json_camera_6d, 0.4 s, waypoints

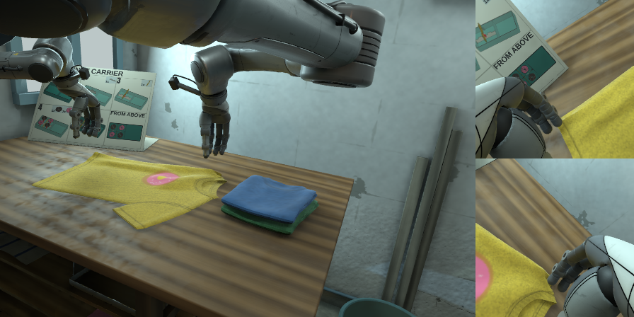R -77 -20 845, -11 98 16, 20 -14 97, 48, tips 13 19 134, 25 83 135, 6 83 135, -11 84 132. L -439 -75 914, -12 98 16, -20 14 -97, 48, tips 13 -19 134, 25 -82 136, 6 -83 135, -11 -83 131. Camera 344, 8 -95 -30
{"right": {"position": [-0.077, -0.020, 0.845], "rotation": [-0.973, -0.142, 0.182, 0.202, -0.137, 0.970], "gripper": 0.048, "thumb": [0.013, 0.019, 0.134], "index": [0.025, 0.083, 0.135], "middle": [0.006, 0.083, 0.135], "ring": [-0.011, 0.084, 0.132]}, "left": {"position": [-0.439, -0.075, 0.914], "rotation": [0.973, 0.144, -0.181, -0.201, 0.138, -0.970], "gripper": 0.048, "thumb": [0.013, -0.019, 0.134], "index": [0.025, -0.082, 0.136], "middle": [0.006, -0.083, 0.135], "ring": [-0.011, -0.083, 0.131]}}

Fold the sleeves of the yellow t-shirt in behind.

{"right": {"position": [-0.086, -0.008, 0.802], "rotation": [-0.973, -0.140, 0.184, 0.211, -0.213, 0.954], "gripper": 0.048, "thumb": [0.014, 0.019, 0.134], "index": [0.025, 0.083, 0.135], "middle": [0.006, 0.083, 0.135], "ring": [-0.011, 0.084, 0.132]}, "left": {"position": [-0.449, -0.062, 0.871], "rotation": [0.973, 0.142, -0.180, -0.207, 0.212, -0.955], "gripper": 0.048, "thumb": [0.013, -0.019, 0.134], "index": [0.025, -0.082, 0.135], "middle": [0.006, -0.082, 0.135], "ring": [-0.011, -0.084, 0.131]}}
